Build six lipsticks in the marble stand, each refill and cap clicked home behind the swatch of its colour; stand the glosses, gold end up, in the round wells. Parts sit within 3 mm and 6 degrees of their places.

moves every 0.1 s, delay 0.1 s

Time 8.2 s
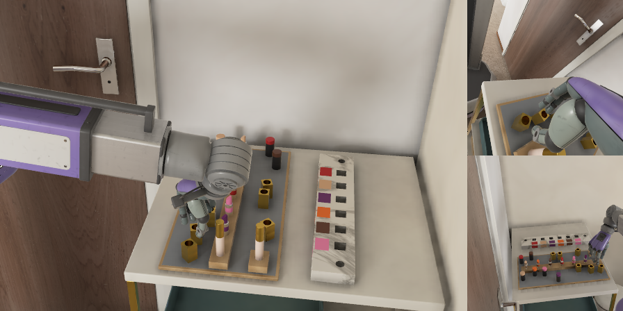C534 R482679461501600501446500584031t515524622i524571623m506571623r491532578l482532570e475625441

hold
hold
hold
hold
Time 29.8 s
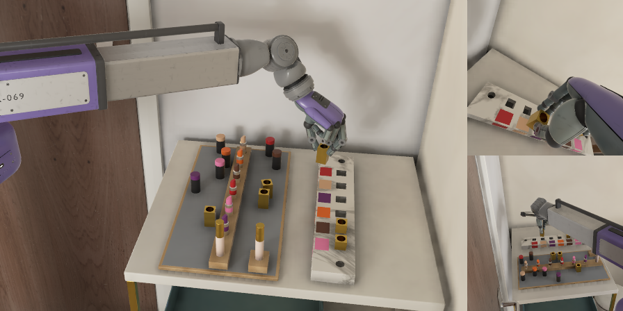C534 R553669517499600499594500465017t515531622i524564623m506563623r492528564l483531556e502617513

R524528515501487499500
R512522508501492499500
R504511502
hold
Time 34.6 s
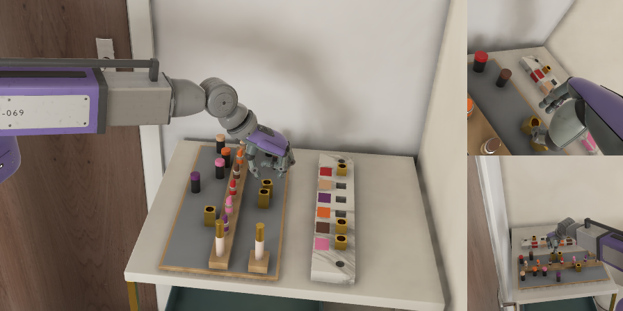C534 R520681508501600500599499517032t515524622i524571623m506571623r492531578l482532570e469626491

hold
hold
R500507499t500504500i500494500m500496500
R500514499t500506500i500493500m500494500
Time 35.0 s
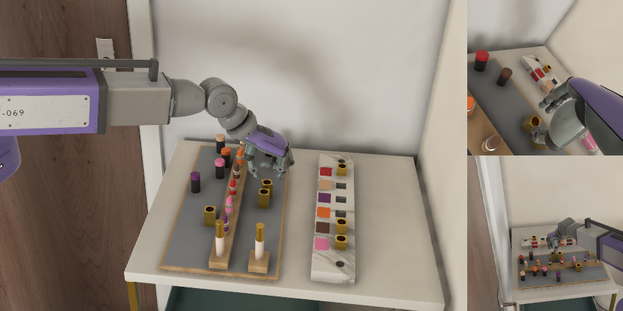C534 R520681508500600500599500517032t515524622i524571623m506571623r492531578l482532571e470626491

R500515499i500492500
R499511499t500505500i500492499m500494500
R499506499t500505500i500493499m500494500
R499502500t500500499i500499500m500497500
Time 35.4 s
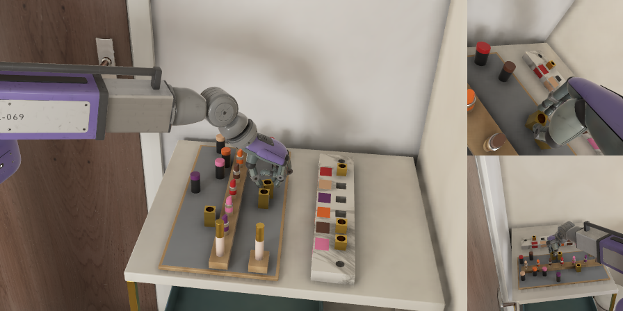C534 R520686508500600500599500517020t515529622i524564623m506565623r492531578l482532571e470631491

Rt501507498i499497500m500498499r500500499l501500499
Rt501513495i499495499m500496497r500499496l501499497
Rt502518494i499492498m500493496l502499496
Rr500499496l502499496
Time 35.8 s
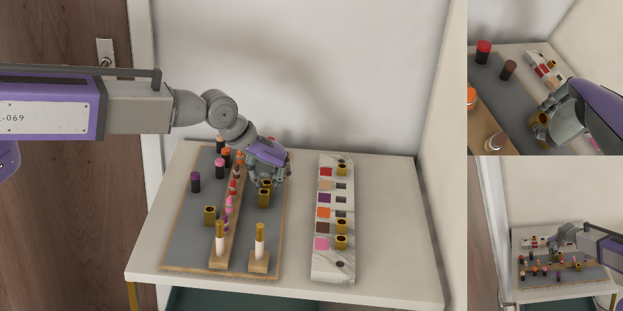C534 R520687508500600500599500517018t515529622i524562623m506564623r492531578l482532570e470632491

R500499499i498492498r500499496l502499496
R500494499r500499496l501499496
R500484499r500499496l501499496
R505475500500502500500r500499496l501499496
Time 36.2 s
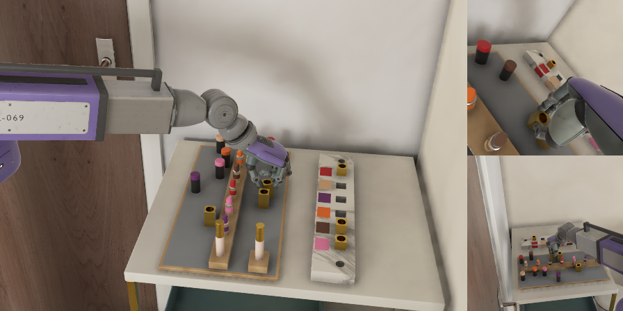C534 R520687508500600500599500517017t515530622i524562623m507563622r492530574l483531565e470631491

R515469501500505500500i499491498r500499496l501500497
R529473502500508500500r500499496
R543484503500510500500r500499496l500501498
R551493504500511500500
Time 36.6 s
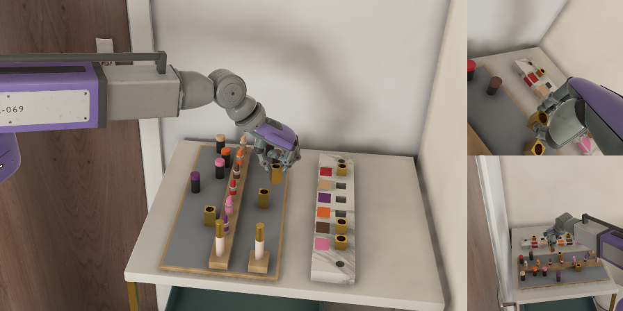C534 R526676509500600500599500510017t515530622i524562623m507563622r492529569l484530560e476622493

R553498504500511499500i499492498r500500496l500501498
R551502503500511499500
R549506503500511499500
R541510503500509499500r499500497
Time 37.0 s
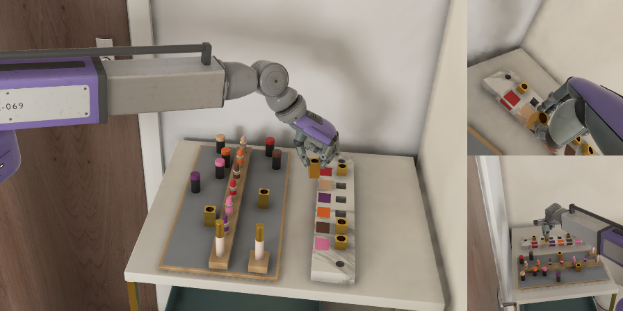C534 R545675510499600500600501497017t515530622i524562623m507563622r492528566l483531558e497622499

R529514502500507499500
R516512500500504499500
R505506499
R500501499
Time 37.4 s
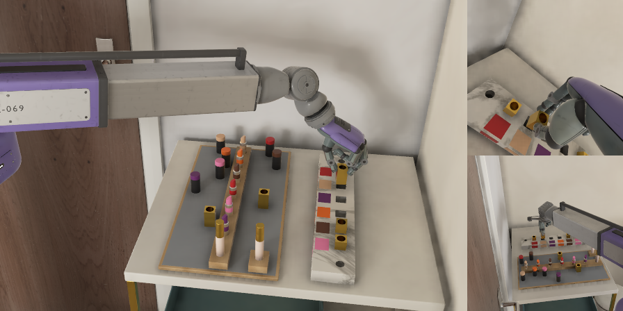C534 R562680512500600500599500484017t515530622i524562623m507563622r492528564l483531557e510626503

hold
hold
R499499500500503500500
R499500501500508500500
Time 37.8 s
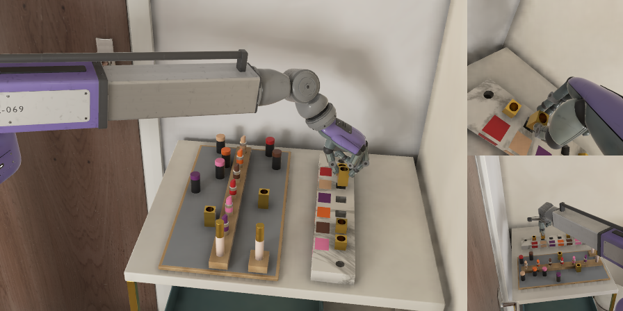C534 R562681511500600500599500484017t515530622i524561623m507563622r492528564l483531557e510627503

R499501501500508500500
R499503500
R499503499
R499503500500501500500
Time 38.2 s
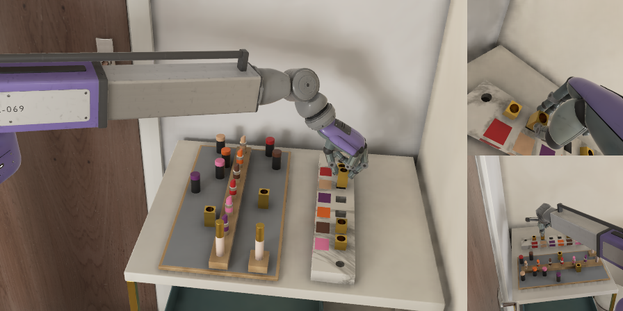C534 R562682512500600500597500476017t515530622i524561623m507563622r492528564l483531557e510628506

R499503500t503516495m499493498r500501498
R499504499
R499504499
R499503500
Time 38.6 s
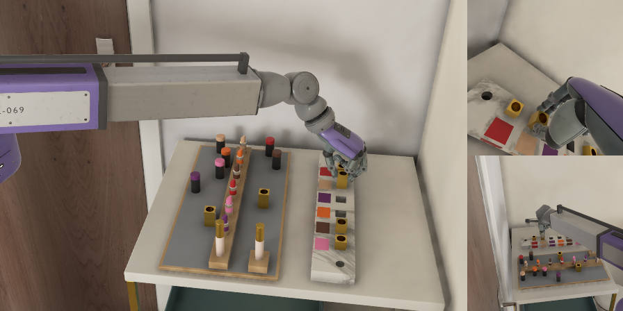C534 R562684512500600500597500475017t515530622i524561623m506563623r492529564l483531556e510630506

R499503500
R499504499
R499504499
R499503500
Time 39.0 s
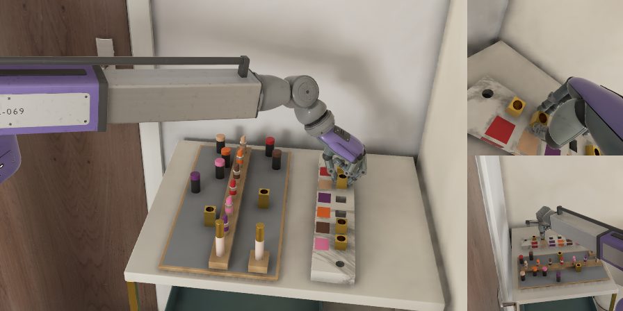C534 R562686512500600500597500475017t515530622i524561623m506563623r492529564l483531556e510631506

R499502500
hold
hold
hold
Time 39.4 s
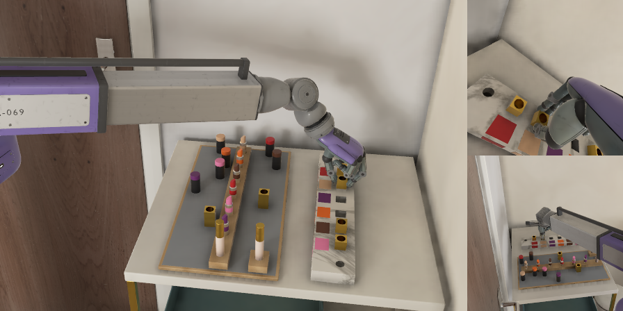C534 R562687512500600500597500475017t515530622i524561623m506563623r492529564l483531556e510633506

Rt502508498i499496499m500497499r500500499
Rt501500500i500499500m500499500r500500499l500500499
R499498499t500499500i500501500m500501500r499500500l499500500
Rm500501500r499500500l500500501
Rt500500499i500501501m500502500r500500501l500500501
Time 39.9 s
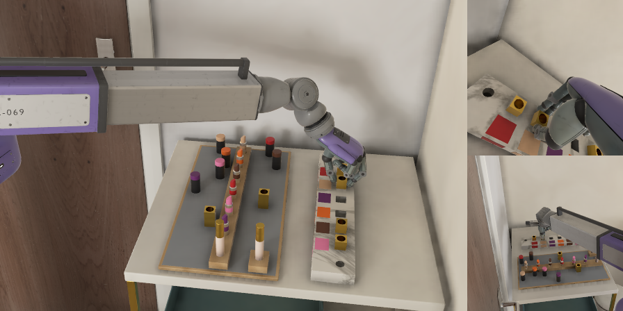C534 R562687512500600500597500475020t514528622i524562623m506564623r492529564l482531556e510632506

R499496500t500499500i500502500r501500500
R497487499500501500500t500496500i500506500m500505500l501500501
R493477497500505500500t500494500i500509500m500506500r500500503l500500506
R480473492500512500500t501496500i500507500r499501509l500500509
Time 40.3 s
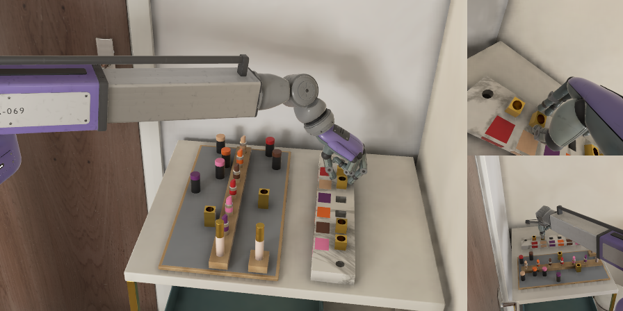C534 R561684512500600500596500474026t514526622i524566623m506567623r493529565l483531557e510631506

R466474487500520500500t501499500l500499508
R453481482500526500500r499501506l500501507
R446489479499530500500r500501503
R442495478499531500500r500501503l500502504
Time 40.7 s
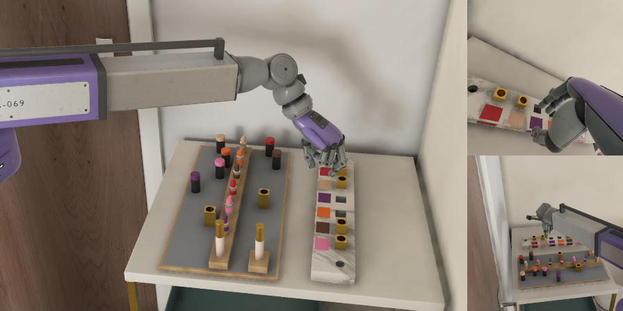C534 R549676507500600501587500451033t515523622i524572623m506571623r492530574l482530565e500622507

R441498477499532501500r500501503
R442499477500532501500
R442500477500532501500l500500502
R442502477499532501500l500500502
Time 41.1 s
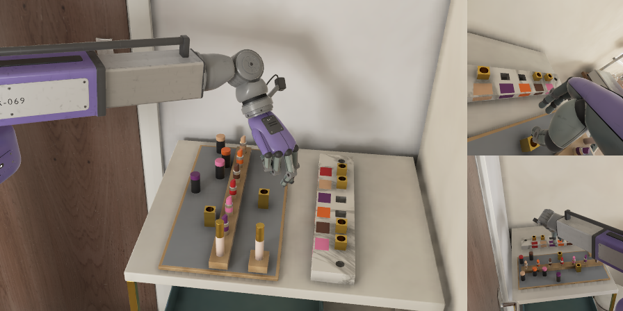C534 R522674497501600501552500415033t515524622i524572623m506571623r492531578l482532569e483621508

R443504477499531501500
R444506478499531502500
R448508480500529502500
R459511484500523502500
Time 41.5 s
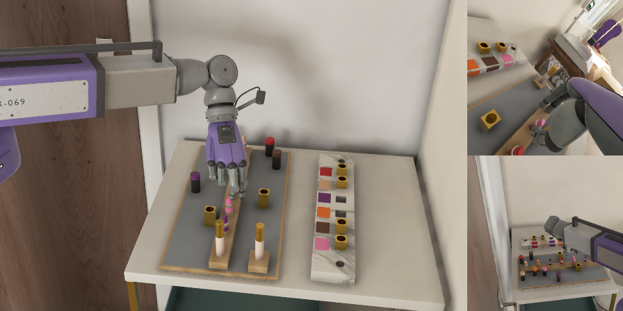C534 R502676489501600500516500401033t515524622i524572623m506571623r492531578l482532570e471622505

R471513488500517501500
R485509494499509501500
R494503498
hold
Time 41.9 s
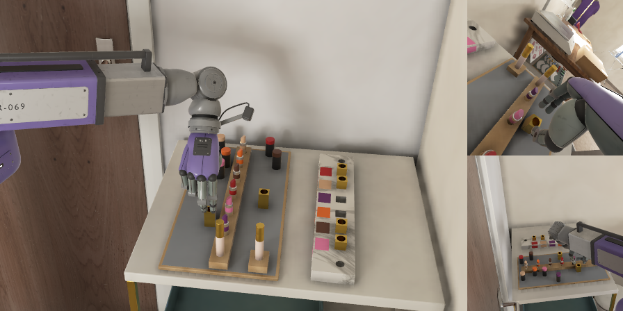C534 R489681485501600500491500400033t515524622i524572623m506571623r492531578l482532570e465626501

hold
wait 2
R499500499
R500500498
hold
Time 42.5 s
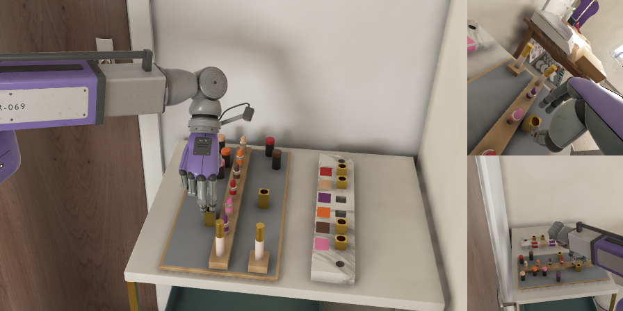C534 R489681485500600499491499400033t515524622i524572623m506571623r492531578l482532570e465626502

hold
hold
R499507499501499500500t500504500i500495500m500496500
R499514499501497500500t500505500i500493500m500494500
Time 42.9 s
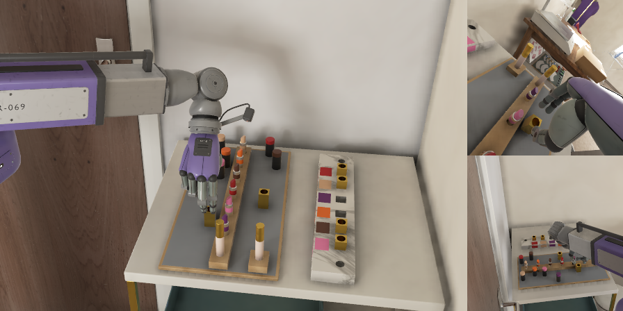C534 R489681484500600500491500400033t515524622i524572623m506571623r492531578l482532570e466626501

R499516499t500505500i500493500
R499512499t500505500i500493499m500494500
R500506500t500505500i500493499m500494500
Rt499500500m500494500
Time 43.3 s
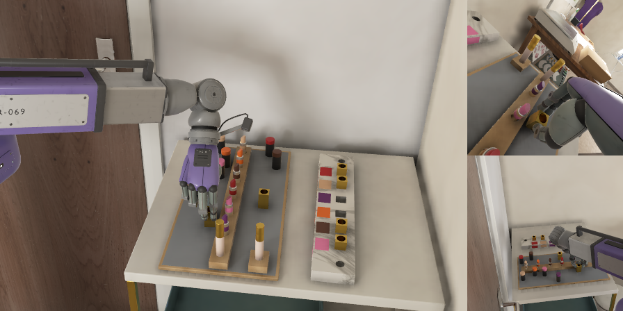C534 R489687484500600500493500400021t515529622i524564623m506565623r492531578l482532570e465631501

Rt500503499i499500500m500498499
Rt501510497i499498500m500496498r500500497l501500498
Rt502517494i499496499m500495497r500499496l502499496
Rt502517494i499493498m500493496r500499496
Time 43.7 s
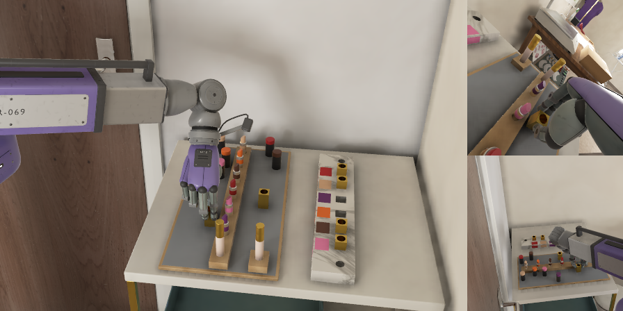C534 R489687484500600500493500400018t515529622i524562623m506563623r492531577l482532569e465632501

Rt502517495i499491498m500491497r500499496l502499496
R499493499t501515495m499490496r500499496l501499496
R499482499r500499496
R501467499500498500500r500499496l501499496
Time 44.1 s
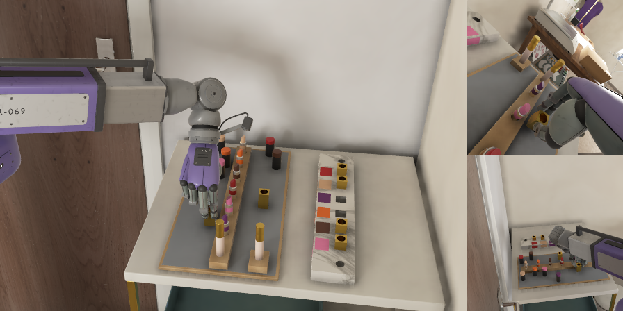C534 R489685484500600500493500400017t515530622i524562623m506563623r492530573l483530564e465631501

R503455500500494500500i498493498m500492497r500499496l501500496
R512449502500488500500
R526450505500480500500r500499496
R541460508500474500500t502516495r500499496l500501498
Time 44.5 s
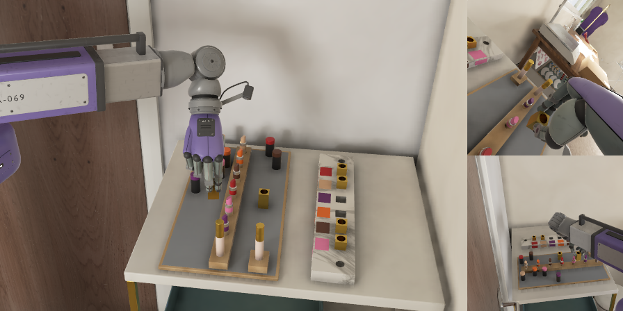C534 R491670485500600500502500400017t515530622i523562623m506562623r492529569l484530560e464617501

R553475511500469500500
R561488512500467499500
R563496513500466499500r500500497l500500499
R562501513500466498500
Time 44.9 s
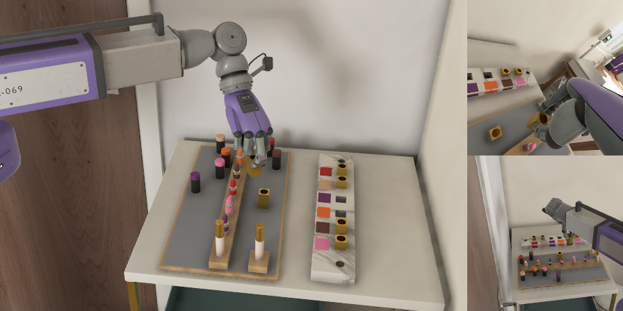C534 R512658489499600500542501409017t515530622i523562623m506562623r492528566l483531557e474607502

R563504513501466498500
R561510513501467498500
R560518512501467499500
R554527511501469499500
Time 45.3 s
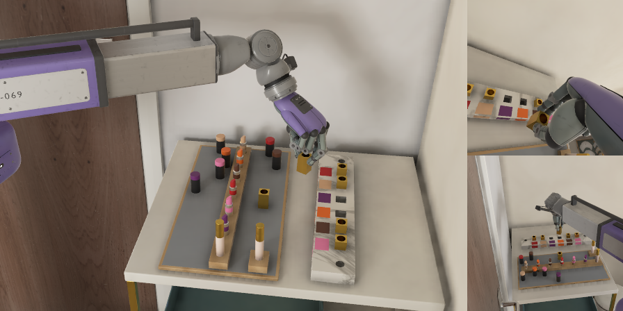C534 R541661495499600500583501444017t515530622i523562623m506562623r492528565l483531556e490609499

R547536509501472498500
R534538507501477498500
R519535503501483498500
R507525501501489498500
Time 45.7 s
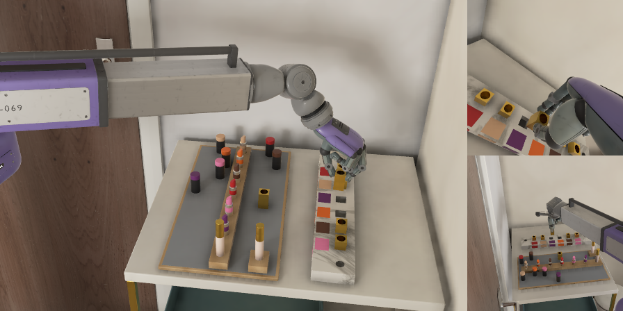C534 R559676499499600499597501477017t515530622i523562623m506562623r492528565l483531556e506621495

R501512500
hold
R499499499
hold
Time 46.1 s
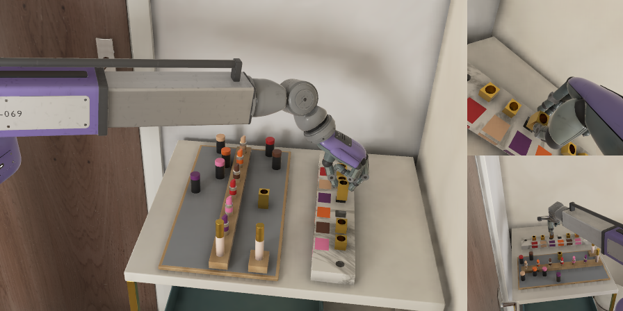C534 R560681499500600500599500484017t515530622i523562623m506562623r492528565l483531556e507627493

hold
R499500501500502500500
R500500501500503500500
R500502501
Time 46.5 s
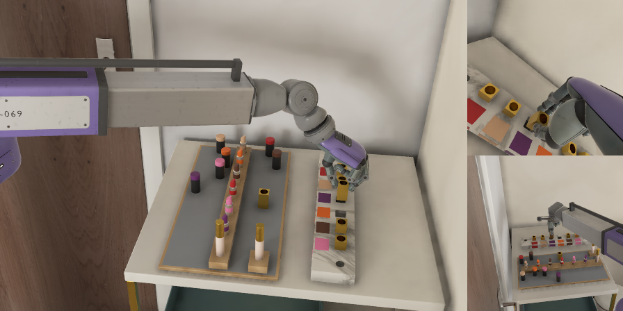C534 R560681499500600500599500483017t515530622i523562623m506562623r492528565l483531556e507627493

R499503500500501500500
R499503500
R499503499
R499504499
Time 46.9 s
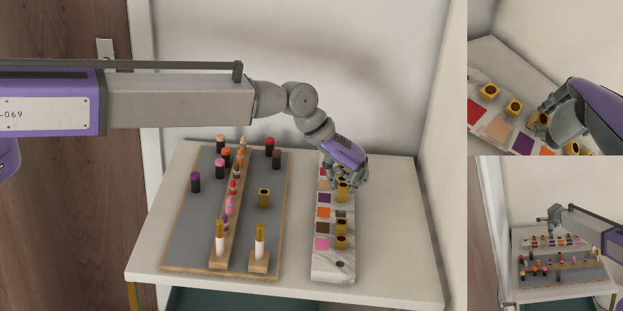C534 R560683499500600500598500481017t515530622i523562623m506562623r492528565l483531556e508628494

R499504499
R499503500
R499503500
R499504499
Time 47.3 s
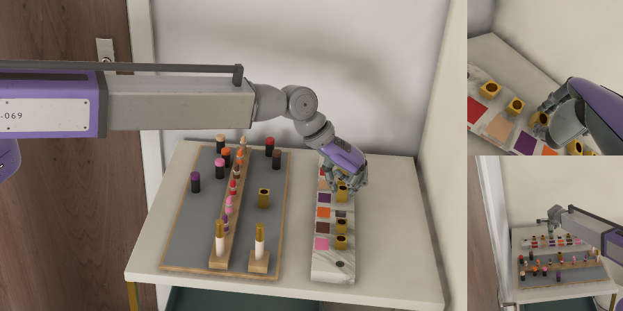C534 R560685499500600500598500481017t515530622i523562623m506562623r492528565l483531556e508630494

R499504499
R499504499
R499503499
R499502499
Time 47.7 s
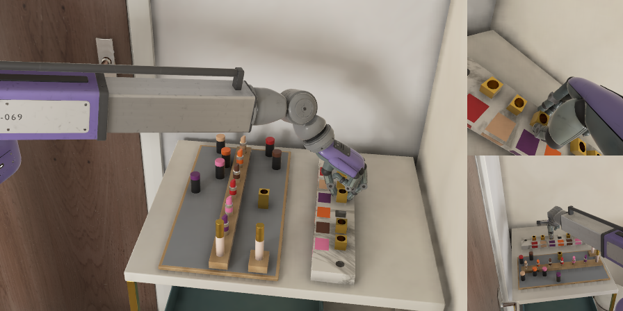C534 R560687499500600500598500481017t515530622i523562623m506562623r492528565l483531556e508632494

hold
hold
R499499500t500508498i500497500m500496499
R499498500t500499500i500499500m500499500r500500499
Ri500501500m500501500r500501500
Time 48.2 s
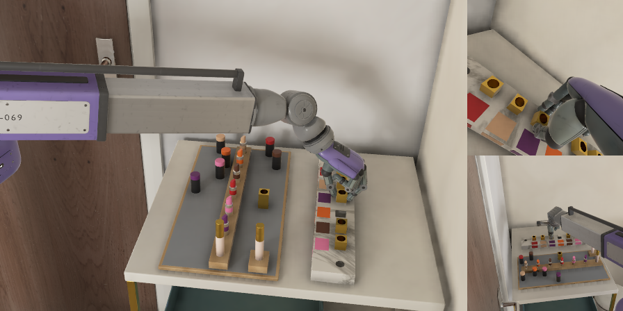C534 R560687499500600500598500481017t515530622i523562623m506562623r492528565l483531556e508633494

R499498499r499500500
Rt500500499i500502500m500501499r500499500
R499496499t500499500m500501500r500499500
R497487500t500495500i500506500m500505500l500500501
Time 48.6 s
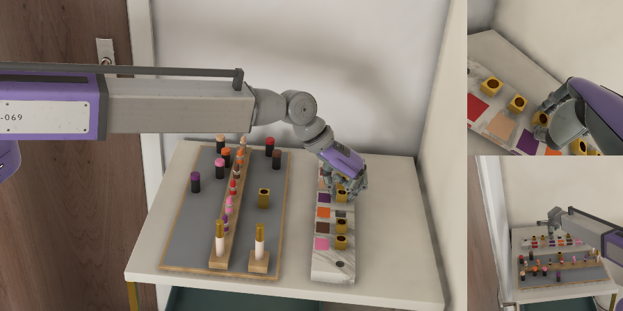C534 R560687499500600500598500481021t515528622i523563623m506564623r492528565l483531556e508632494

R492478500t500494500i500508500m500507500r500500503l500500505
R476477499500499500500t500496500r499503507l500499507
R459482499500497500500t500499500r499502507l500501509
R446489499500497500500t500501500i500501500l500501505
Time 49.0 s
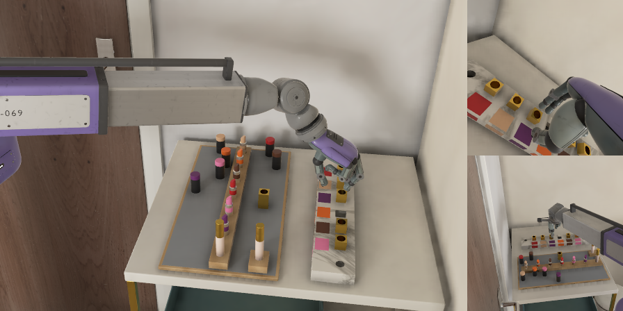C534 R553680499500600500598500482033t515522622i523571623m506571623r492529570l483530561e503627493

R440496499500497500500r500501503l500501503
R439501499500497501500r500501503l500501502
R443503499500497501500r500501503l500501502
R455505500500497501500r500501503l500501502
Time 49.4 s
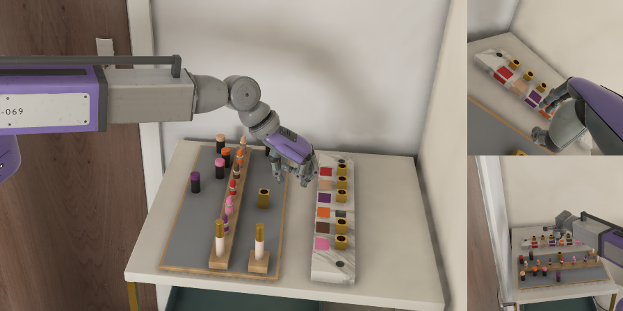C534 R532678499501600500599499486033t515523622i523571623m506571623r492530575l483531565e480624491

R467507500l500501505
R482506499
hold
hold
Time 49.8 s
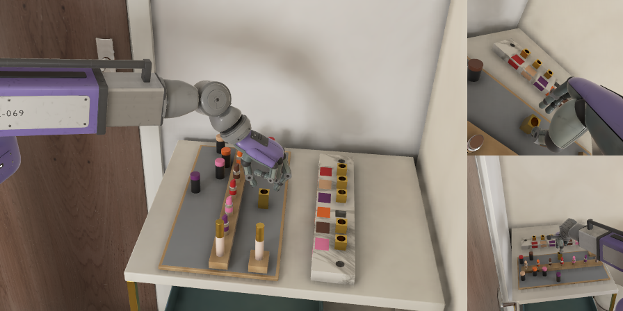C534 R518681499500600500599500488033t515523622i523571623m506571623r492531578l482532569e467626490

hold
R499507499t500504500i500494500m500496500
R499514499500501500500t500505500i500492500m500495500
R499515500t500505500i500492499m500495500
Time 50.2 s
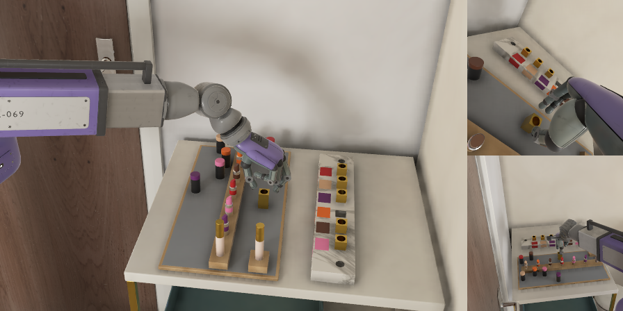C534 R518682499500600500599500488031t515524622i523570623m506571623r492531578l482532570e467627490

R499512500500501500500t500505500i500492499m500495500
R499506499t500504500i500494499m500495500
Rt500499500i500501500m500495500
Rm500497500
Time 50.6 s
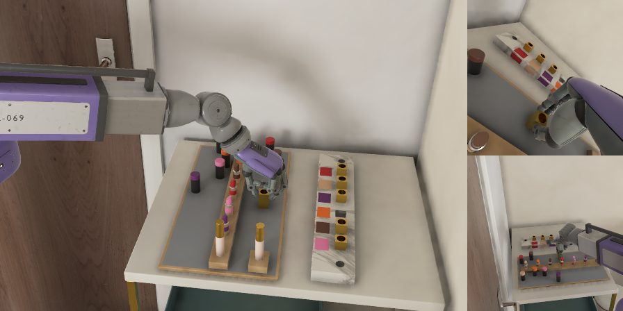C534 R518687499500600500599500487019t515528622i524562623m506564623r492531578l482532570e467631490

Rt501507498i499497500m500498499r500500499l500500499
Rt501515496i499494499m500496498r500499496l501499497
Rt502519494i499491498m499494497l501499496
Rt501516495r500499496l502499496
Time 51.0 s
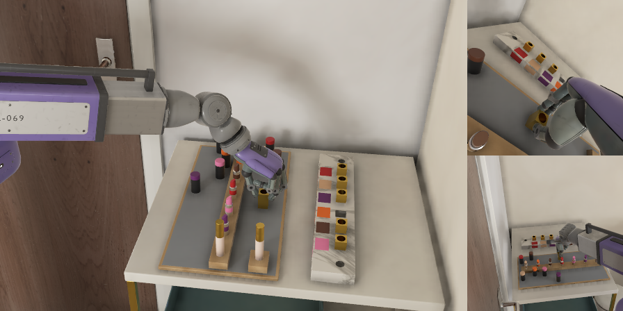C534 R518687499500600500599500487018t515530622i523562623m507563623r492531577l482532568e467631490

Rt502516495i499491498m499492497r500499496l502500496
Rr500499496l502500496
Rr500499496l501499496
Rr500499496l500499496
Rr500499496l500499496
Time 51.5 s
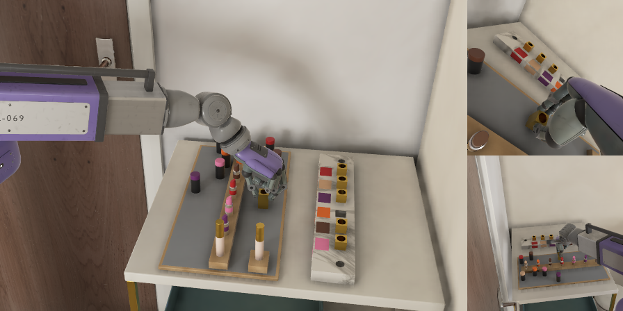C534 R518687499500600500599500487017t515530622i524561623m506562623r492529572l484531562e467631490

R500498500
R500490500r500499496l500501498
R501480499
R509471496m500493497r500500496l500501499
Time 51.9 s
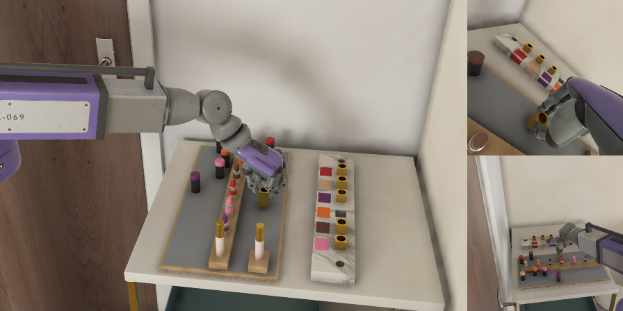C534 R518685499500600500599500487017t515530622i524561623m506562623r492528568l483530558e467630491

R521470492
R536478488500501500500
R545489485
R550496484500501499500r500501497
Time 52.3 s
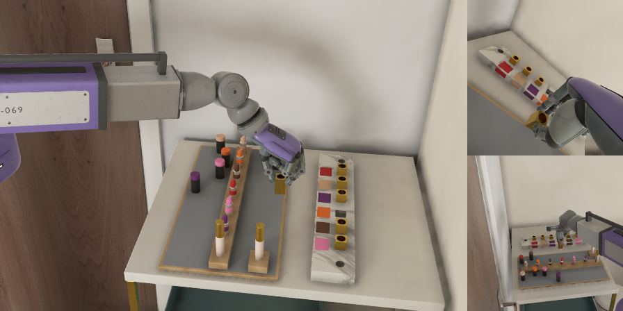C534 R529675496499600500599501486017t515530622i524561623m506562623r492528565l483531557e475622489

R550500483500501499500
R548504484500501499500
R543508486500501499500
R533512488
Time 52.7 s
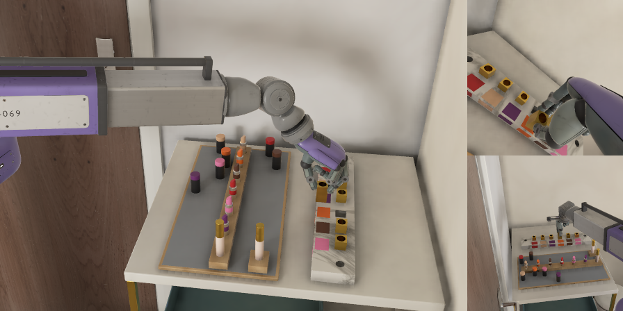C534 R549676489499600500599501485017t515530622i524561623m506562623r492529564l483531557e495622484

R522514492500501499500
R510510496
R502503498
hold
